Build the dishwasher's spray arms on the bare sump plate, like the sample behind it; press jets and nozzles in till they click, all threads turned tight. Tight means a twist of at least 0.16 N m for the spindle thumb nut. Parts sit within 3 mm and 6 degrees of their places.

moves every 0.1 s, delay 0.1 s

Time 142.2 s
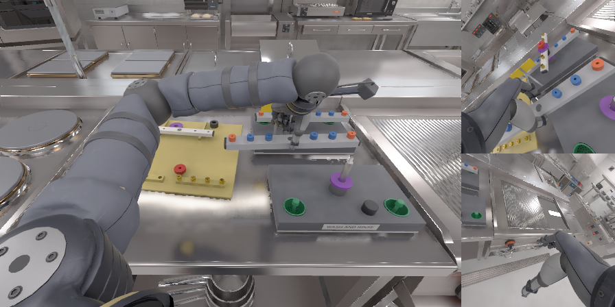C539 R629536250500600500566500575096t515488623i521606624m504606625r487607622l472604602e620533165 L541580362500600500498500400031t515478624i523432625m506432626r490458556l478458551e463548352 E541539

L547489481e543465488
L546491480500499499500e545466483
L543494481e543479483
L532503486e532495488
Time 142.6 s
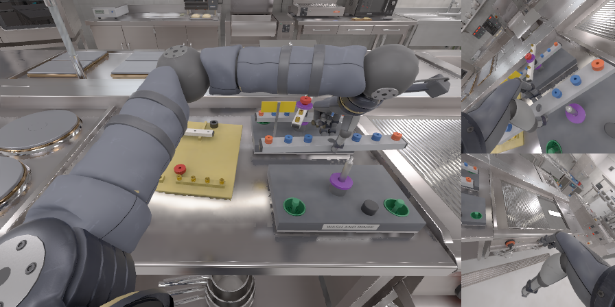C539 R629536250500600500566500575096t515488623i521606624m504606625r487607622l472604602e620533165 L562575354500600500499500400031t515478624i523432625m506432626r490458556l478458551e483533346 E541539

L520511492
L508508497
hold
hold
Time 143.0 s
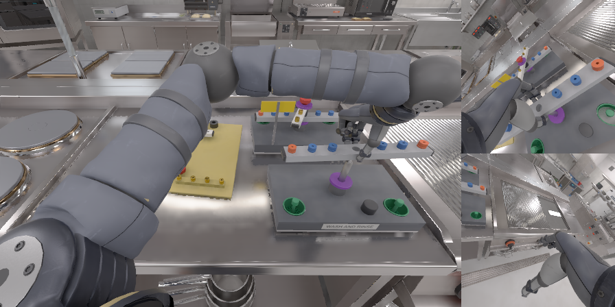C539 R629536250500600500566500575096t515488623i521606624m504606625r487607622l472604602e620533165 L572578349500600500499500400031t515478624i523432625m506432626r490458556l478458551e492532343 E541539

hold
hold
L500500500
hold
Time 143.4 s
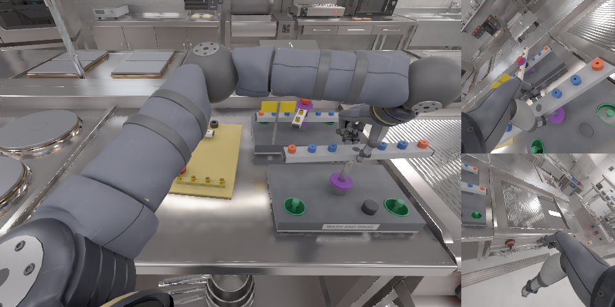C539 R629536250500600500566500575096t515488623i521606624m504606625r487607622l472604602e620533165 L572578349500600500499500400031t515478624i523432625m506432626r490458556l478458551e492533343 E541539

L499500501
hold
hold
hold
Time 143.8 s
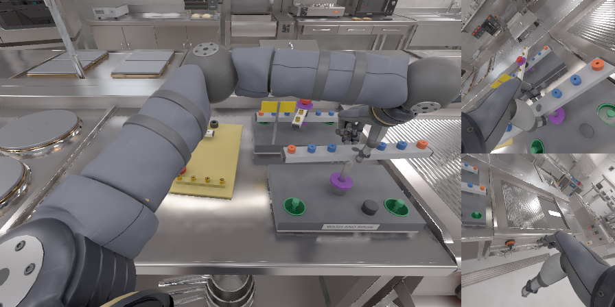C539 R629536250500600500566500575096t515488623i521606624m504606625r487607622l472604602e620533165 L572578350500600500499500400031t515478624i523432625m506432626r490458556l478458551e492533343 E541539

L500500499500501502500
L500501499499502503500
L500504500
L500507500
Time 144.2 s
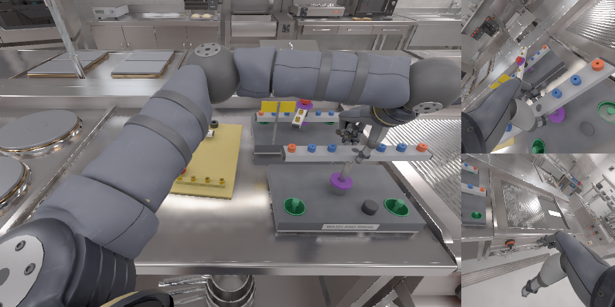C539 R629536250500600500566500575096t515488623i521606624m504606625r487607622l472604602e620533165 L572579349498600499497499400031t515478624i523432625m506432626r490458556l478458551e493533343 E541539

L500510500
L499513500
L499517500
L500519500
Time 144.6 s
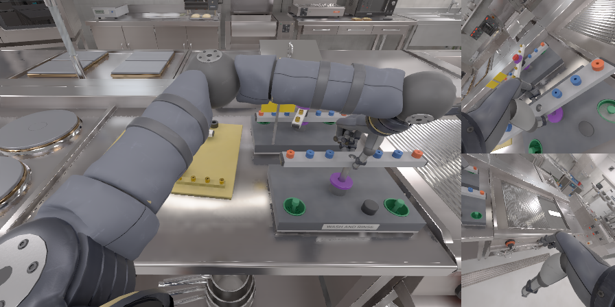C539 R629536250500600500566500575096t515488623i521606624m504606625r487607622l472604602e620533165 L572584350498600499497499400031t515478624i523432625m506432626r490458556l478458551e493535343 E541539

L500520499
L500520499
L500517500
L500515499e502504500
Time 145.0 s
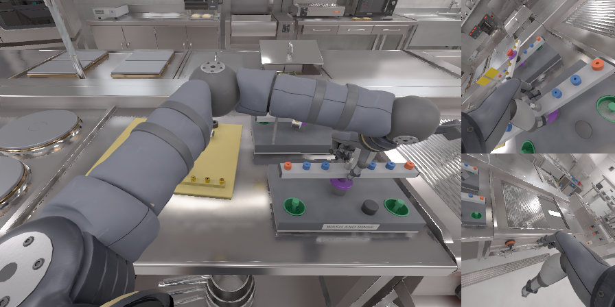C539 R629536250500600500566500575096t515488623i521606624m504606625r487607622l472604602e620533165 L572593350498600499497499400031t515478624i523432625m506432626r490458556l478458551e494540344 E541539

L499511499
L500508499t500478494i500511498r500499500
hold
hold
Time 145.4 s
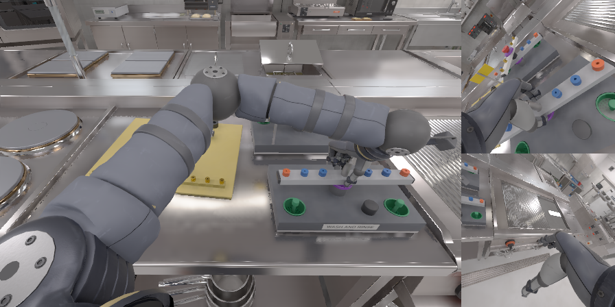C539 R629536250500600500566500575096t515488623i521606624m504606625r487607622l472604602e620533165 L572598349498600499497499400031t515478624i524432626m506432626r490457556l478458551e494542344 E541539

hold
L499500500500499501500
L499500500500497501500
hold
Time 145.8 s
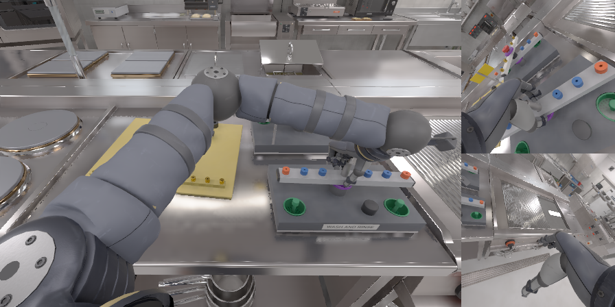C539 R629536250500600500566500575096t515488623i521606624m504606625r487607622l472604602e620533165 L572598350497600499498499400031t514478624i525432626m506432626r490457556l478458551e494542344 E541539

hold
L500499500500498499500t503479494i498510497m499512495
L500499500500496500500
hold
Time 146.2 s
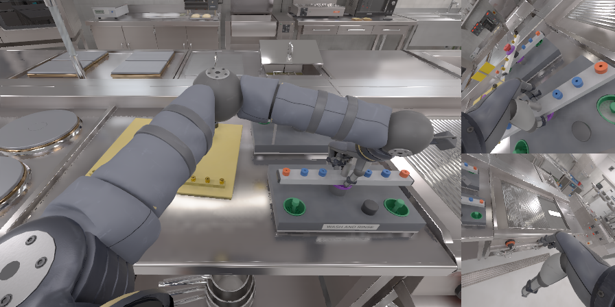C539 R630536250500600500566500575096t515488623i521606624m504606625r487607622l472604602e620533165 L572598350498600499502499400031t515478624i524432626m506432626r490457556l478458551e495542344 E541539

L500499499
hold
hold
L500499499500503500500
L500499499500505500500
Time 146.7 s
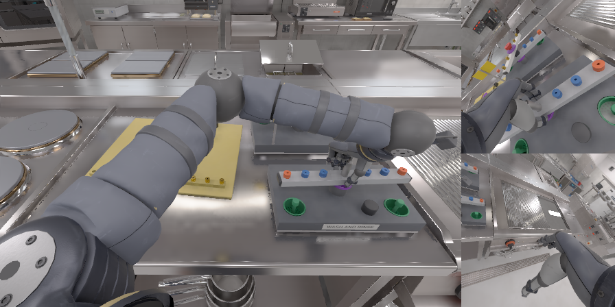C539 R629536250500600500566500575096t515488623i521606624m504606625r487607622l472604602e620533165 L572598350497600499503499400031t515478624i524432626m506432625r490457556l478458551e496543344 E541539

hold
hold
Lt501484496i499508498m500508497
Lt500494499i500503499m500503499
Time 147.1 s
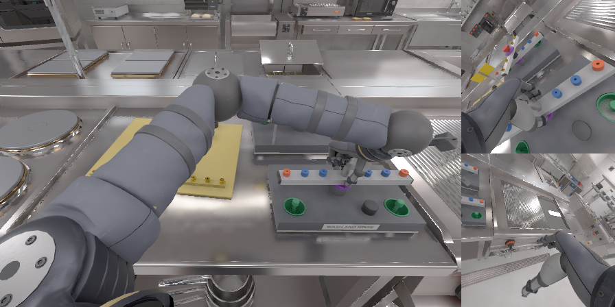C539 R629536250500600500566500575096t515488623i521606624m504606625r487607622l472604602e620533165 L572598349497600499499499400031t515478624i524432626m506432625r490457556l478458551e495542344 E541539

L500498500t500501500i500499500m500499500
L500495500t500502500i500498500m500498500
L499487500t500503500i500497500m500497500
L499477500t500504500i500496500m500496500
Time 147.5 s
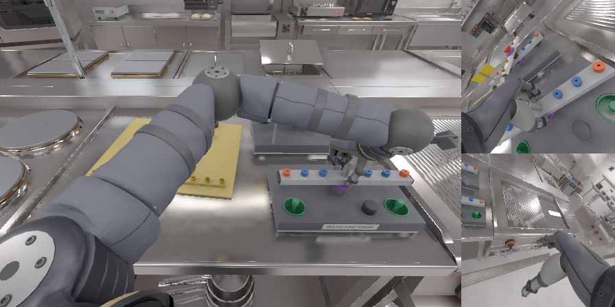C539 R629536250500600500566500575096t515488623i521606624m504606625r487607622l472604602e620533165 L572597350497600499499499400035t515480624i524430626m506430626r490457556l478458551e495542344 E541539

L498465501t500506500i500492500m500492500r500501502l500500503
L497455503t500504500r500502506l500501503e494476497
L493451507r500501504l501502506e491474497
L490450511500501499500l500501503e487476498
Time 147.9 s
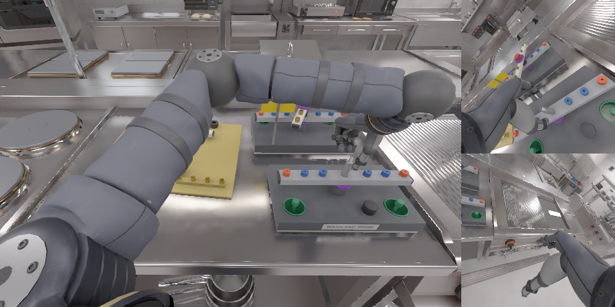C539 R629536250500600500566500575096t515488623i521606624m504606625r487607622l472604602e620533165 L571580351497600500499499400048t515485624i524422626m506422626r490459560l478459554e493535343 E541539

L484454517r500500502l500500503
L478459522500500500500l500500502
L473469528r500500502
L469478533r500500502l500500501
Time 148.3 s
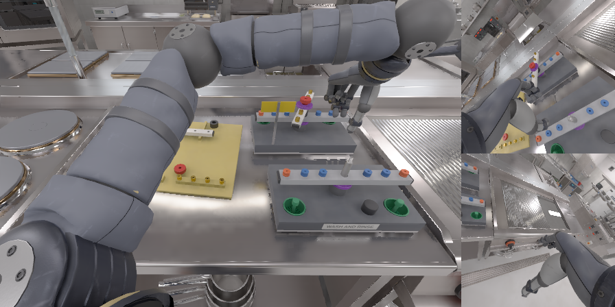C539 R629536250500600500566500575096t515488623i521606624m504606625r487607622l472604602e620533165 L563561359498600499498499400049t515486624i524421626m506421626r490459563l478460558e485526344 E541539

L466488536l500500501e466499507
L465496538r500500502e465501506
L464503538
L464508537500500499500r500501501l501501501
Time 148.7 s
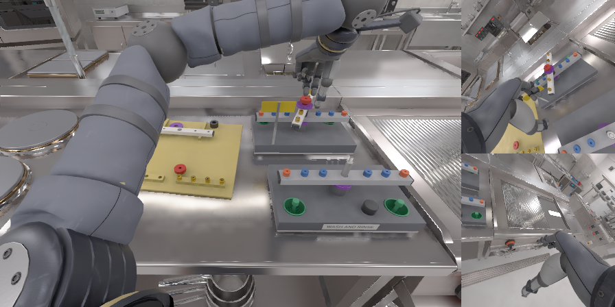C539 R630536250500600500566500575096t515488623i521606624m504606625r487607622l472604602e620533165 L546557377498600499498499400049t515486624i524421626m506421626r490459565l478460559e468526347 E541539

L465513536r500501501
L466516536
L467518536501500500500
L467520534e472512500
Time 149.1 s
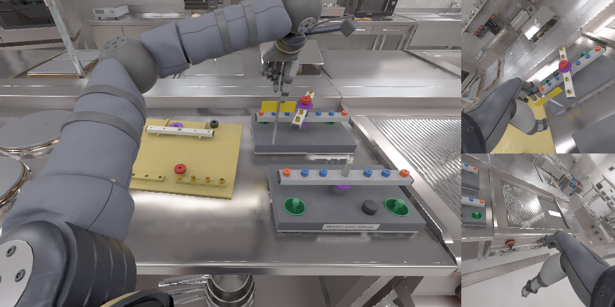C539 R630536250500600500566500575096t515488623i521606624m504606625r487607622l472604602e620533165 L533562392499600499498499400049t515486624i524421626m506421626r490460566l479461560e457532349 E541539

L467522534e474511499
L468523533e478513499
L468525533e481513499
L469525533
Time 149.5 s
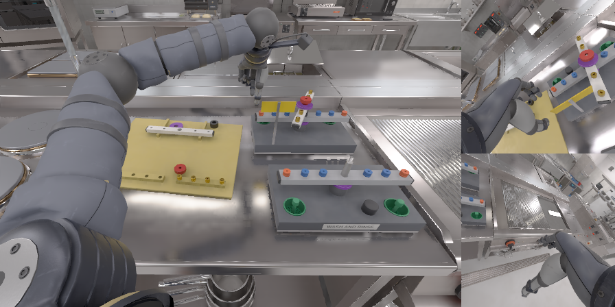C539 R630536250500600500566500575096t515488623i521606624m504606625r487607622l472604602e620533165 L516574409499600499498499400049t515486624i524421626m506421626r490460566l479461560e444539349 E541539

L469526532
L469528532500500499500
L470529531
L471529531
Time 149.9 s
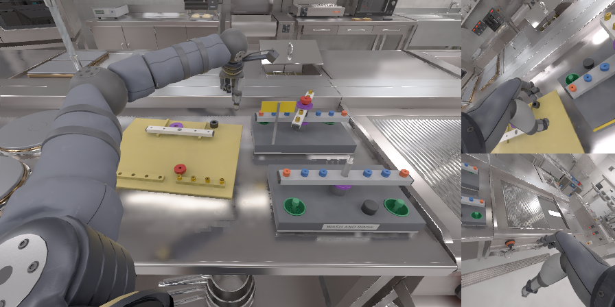C539 R629536250500600500566500575096t515488623i521606624m504606625r487607622l472604602e620533165 L504585421499600499498499400049t515486624i524421626m506421626r490460566l479461560e440544349 E541539

L471530530
L472532529e499509500
L473533528501500499500
L475532527
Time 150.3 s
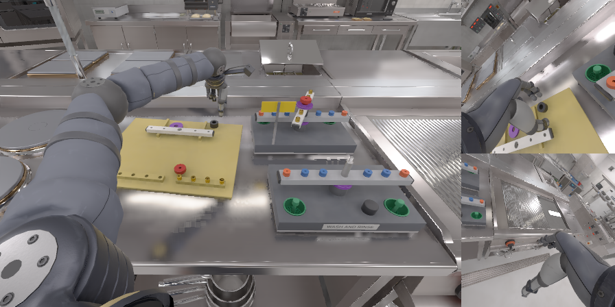C539 R630536250500600500566500575096t515488623i521606624m504606625r487607622l472604602e620533165 L492598435499600499498499400049t515486624i524421626m506421626r490460566l479461560e439549349 E541539

L481529520501500500500
L488523512
L495512505
hold
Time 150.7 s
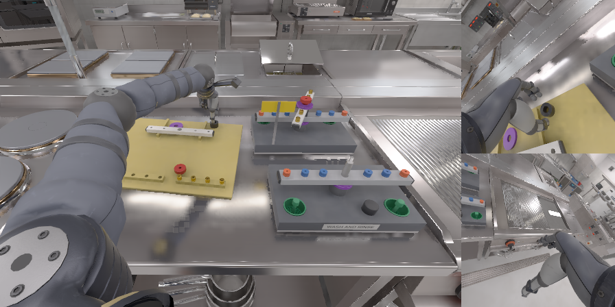C539 R630536250500600500566500575096t515488623i521606624m504606625r487607622l472604602e620533165 L484610442500600500498500400049t515486624i524421626m506421626r490460566l479461560e441554349 E541539

hold
hold
hold
hold
L501508499t500495501i500506500m500506500
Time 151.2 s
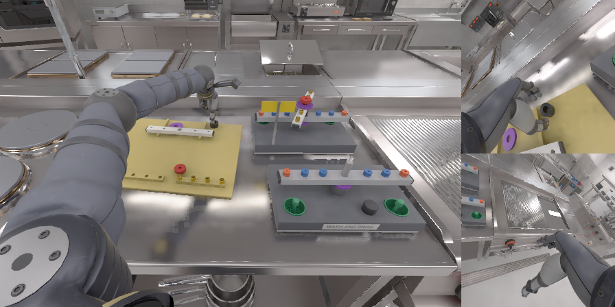C539 R630536250500600500566500575096t515488623i521606624m504606625r487607622l472604602e620533165 L484610443500600500498500400049t515486624i524421626m506421626r490460566l479461560e441554349 E541539

L502515498
L502515499t500495500i500506500m500506500
L500510500t500495500i500506500m500506500
L500505500t500494500i500506500m500506500
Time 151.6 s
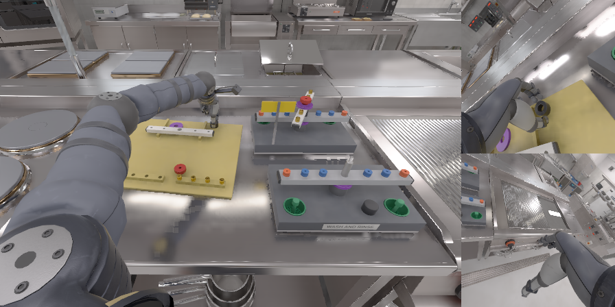C539 R629536250500600500566500575096t515488623i521606624m504606625r487607622l472604602e620533165 L485616442500600500498500400036t515480625i524429626m506429626r490460566l479461560e442557350 E541539

Lt500495500i500506500m500506500
Lt500494500i500506500m500506500
Lt500499500i499502500m500506500
Lt500495499i499503499m500502499
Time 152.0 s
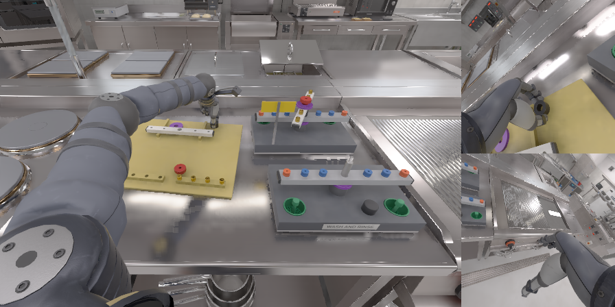C539 R629536250500600500566500575096t515488623i521606624m504606625r487607622l472604602e620533165 L485616442500600500498500400027t515477625i524434626m506435626r490460566l479461560e442557350 E541539

Lt501490497i499504498m500502498r500500498l500499498
Lt501485496i499506498m500504497r500500497l501500497
Ll501500497
L500497500m500506498r500500497l501500497
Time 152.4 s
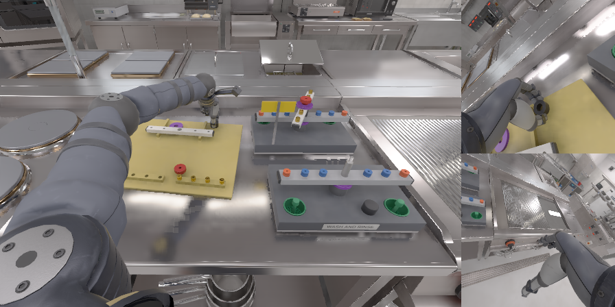C539 R629536250500600500566500575096t515488623i521606624m504606625r487607622l472604602e620533165 L485616442500600500498500400026t515475624i524434625m506434625r490460564l479461557e442557350 E541539

L500492500t501488497i499507498r500500497
L500482499l500500498
L501472498500501500500r500500497l500500498
L504461496e496485498
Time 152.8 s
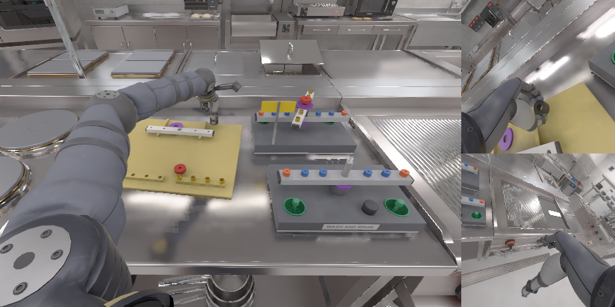C539 R630536250500600500566500575096t515488623i521606624m504606625r487607622l472604602e620533165 L485609442500600500497500400026t515475624i524434625m506435625r491460560l479461554e441554349 E541539

L507453493500502500500r499499497l500499498e496479498
L511452488500502500500
L515455483500502500500
L520458479499503500500r500499499l500499499
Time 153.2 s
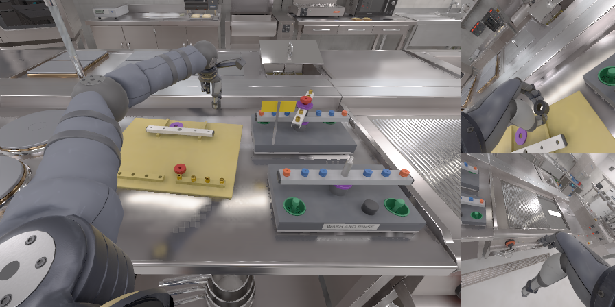C539 R630536250500600500566500575096t515488623i521606624m504606625r487607622l472604602e620533166 L489591438500600500495500400026t515475624i524434625m506435625r490459558l479460552e439548349 E541539

L523462476499503500500
L527467472500503500500
L529470470500503500500r500499499l500499499
L531475468
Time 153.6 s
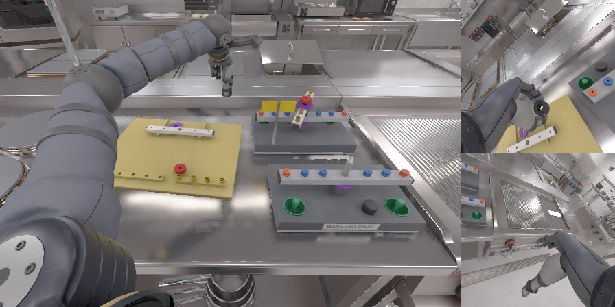C539 R630536250500600500566500575096t515488623i521606624m504606625r487607622l472604602e620533166 L501573425500600500490500401026t515475624i524434625m506435625r490458557l478459551e439541348 E541539

L532479466499502500500e507488500
L533482465500503500500e508487500
L534485464500503500500
L534489464499503500500
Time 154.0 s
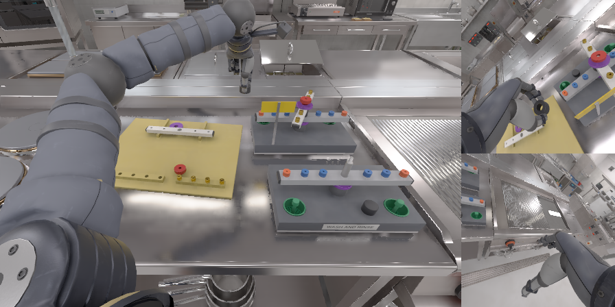C539 R629536250500600500566500575096t515488623i521606624m504606625r487607622l472604602e620533165 L514566411500600501487501401026t515475624i524434625m506435625r490458556l478458551e441538348 E541539

L535490464499503500500
L535493463499503500500
L535495463500503500500e520490501
L535497463500503500500e521489500
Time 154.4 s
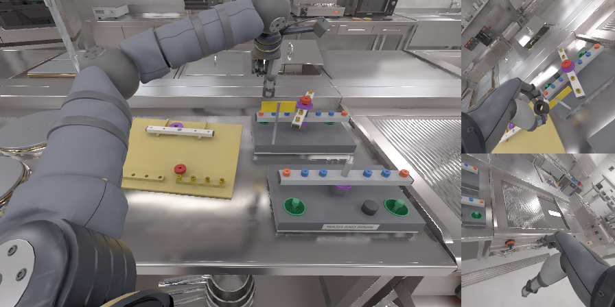C539 R630536250500600500566500575096t515488623i521606624m504606625r487607622l472604602e620533165 L529562395500600500482500402026t515475624i524434625m506435625r490458556l478458551e448535349 E541539

L535499462500503500500e523491500
L535501463499503500500e525494500
L535503463499503500500e528493499
L535506463
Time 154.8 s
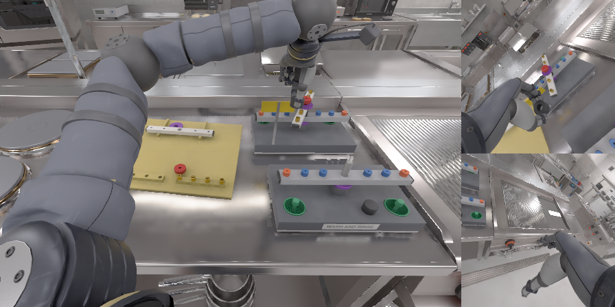C539 R630536250500600500566500575096t515488623i521606624m504606625r487607622l472604602e620533166 L545562378500600500478500402026t515475624i524434625m506435625r490458556l478458551e458531349 E541539

L534507464500502500500
L534509464500503500500
L534512464500503500500
L533516465500502499500e532500494
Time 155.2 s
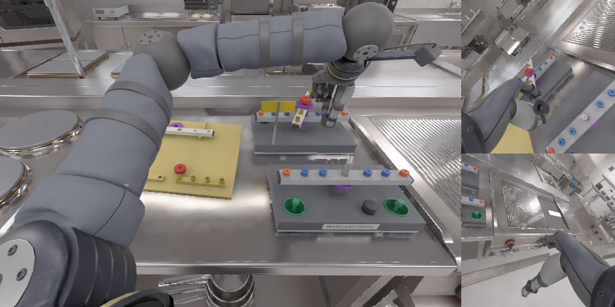C539 R629536250500600500566500575096t515488623i521606624m504606625r487607622l472604602e620533166 L560566362500600500475500403026t515475624i524434625m506435625r490458556l478458551e472529348 E541539

L529520469499502499500e529502494
L519523479
L510522489500501500500
L503513496
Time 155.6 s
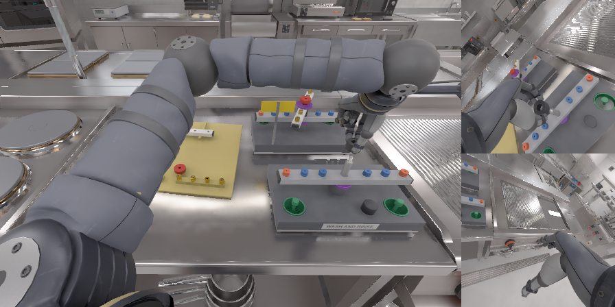C539 R629536250500600500566500575096t515488623i521606624m504606625r487607622l472604602e620533166 L571576350500600500472500404026t515475624i524434625m506435625r490458556l478458551e485532346 E541539

hold
L499500500
hold
hold
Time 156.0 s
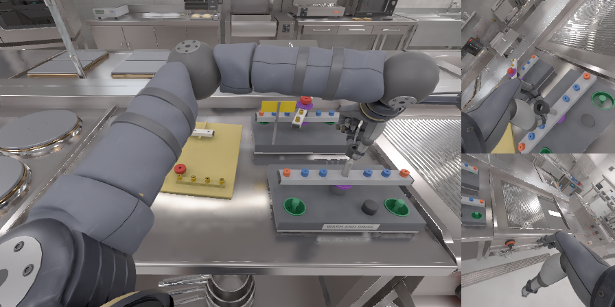C539 R629536250500600500566500575096t515488623i521606624m504606625r487607622l472604602e620533166 L571577350500600500472500404026t515475624i524434625m506435625r490458556l478458551e486532346 E541539

L501501500
L501502499
L500504499
L499507499
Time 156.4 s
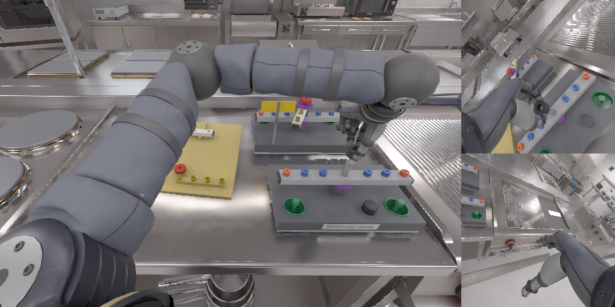C539 R629536250500600500566500575096t515488623i521606624m504606625r487607622l472604602e620533165 L572578349500600500472500404026t515475624i524434625m506435625r490458556l478458551e486533345 E541539

L500511500
L500515500
L500518500
L500520500
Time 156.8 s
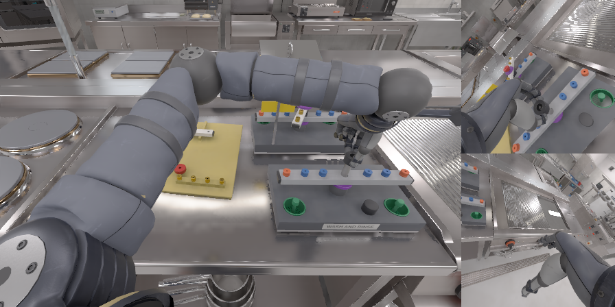C539 R629536250500600500566500575096t515488623i521606624m504606625r487607622l472604602e620533165 L572583349500600500472500404026t515475624i524434625m506435625r490458556l478458551e486535346 E541539

L500519499
L500516499e500504501
L500513499
L500508499
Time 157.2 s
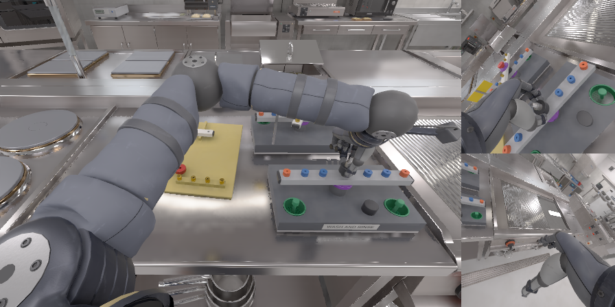C539 R629536250500600500566500575096t515488623i521606624m504606625r487607622l472604602e620533165 L572591349500600500472500404026t515475624i524434625m506434625r490458556l478458551e486539347 E541539

L500504500
hold
hold
hold
hold
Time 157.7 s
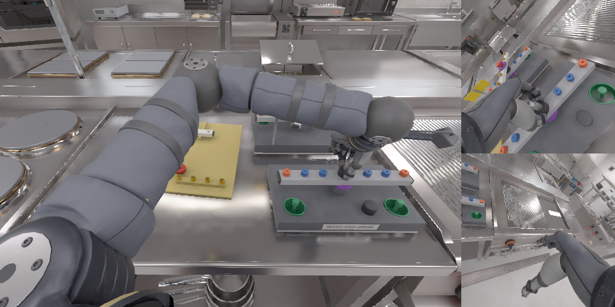C539 R630536250500600500566500575096t515488623i521606624m504606625r487607622l472604602e620533165 L572593349500600500472500404026t515475624i524434625m506434625r490458556l478458551e486540347 E541539

hold
L500499499
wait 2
L500499499t501491498i500505499m500505498r500499500
L500498499t500497500i500502500m500502500
L500497499t500501500i500499500m500499500r500501500
L500496499t500502500i499498500m500498500r500501500
L500493500t500503500i500497500m500497500
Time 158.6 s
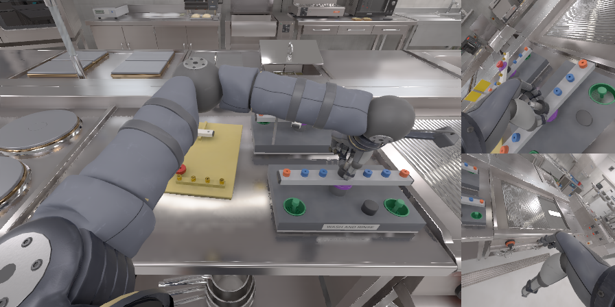C539 R629536250500600500566500575096t515488623i521606624m504606625r487607622l472604602e620533165 L572592349500600500472500404028t514475624i524433626m506433626r490457556l478458551e486539347 E541539

L500488500t500504500i500496500m500496500
L500483500t501508500i500491500m500490499r500500503l500502504
L500481500t501506500m500492499r500501503l500501503
L500488500r500501507l501502505
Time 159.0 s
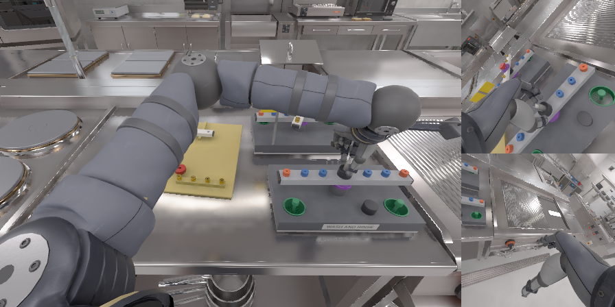C539 R629536250500600500566500575096t515488623i521606624m504606625r487607622l472604602e620533165 L572587349500600500472500404038t514480624i524427626m506427626r490458557l478459552e486537347 E541539

L500495500m500499500l500500503
Ll500500503
Lr500500502l500500502
Lr500500502
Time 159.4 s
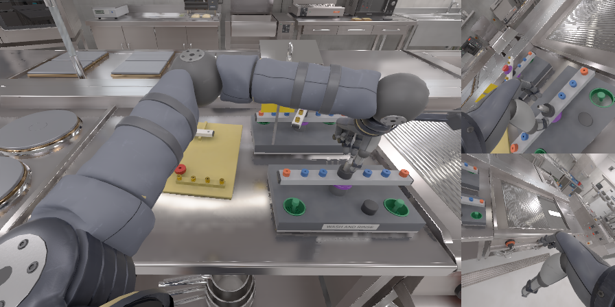C539 R629536250500600500566500575096t515488623i521606624m504606625r487607622l472604602e620533165 L572584349500600500472500404047t515484624i524422626m506422625r490459563l478460557e486536346 E541539

hold
Lt500501500i500499500m500501500l500500501
Lt500507501i498492501m499509497
Lt500516501i495482501m499525480
Lt500523499i494477498m500531460r500500501
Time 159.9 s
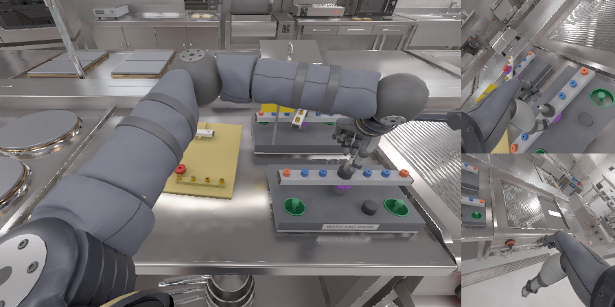C539 R629536250500600500566500575096t515488623i521606624m504606625r487607622l472604602e620533165 L572584349500600500472500404051t515488625i523417627m506429623r490459565l478460559e486536346 E541539

Lt500521498i493482497m501520461l501501501
Li496490497m501508475
Lm501501489
Lm500501494
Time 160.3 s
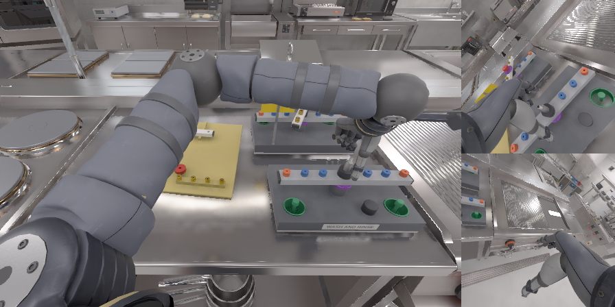C539 R629536250500600500566500575096t515488623i521606624m504606625r487607622l472604602e620533165 L572584349500600500472500404071t515512623i515395624m506456579r490459566l479461560e486536346 E541539

hold
hold
Lm500500499
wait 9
L491492506t500490502i500512502
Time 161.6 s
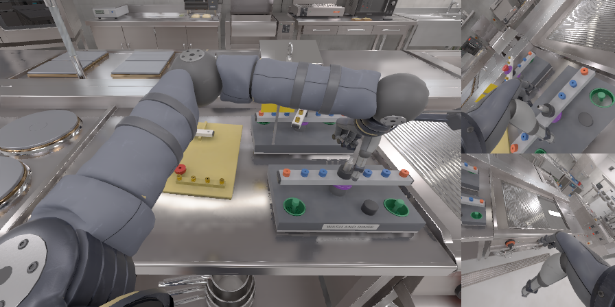C539 R629536250500600500566500575096t515488623i521606624m504606625r487607622l472604602e620533165 L572584349500600500472500404072t515512623i515394623m506456575r490459566l479461560e486536346 E541539

L480484513500499500500t500483502i500519502
L469485520t500485501e468493506
L460490525500499500500t500490500i500512500e458497507
L456494528500498500500t500491500i500512500e455502506
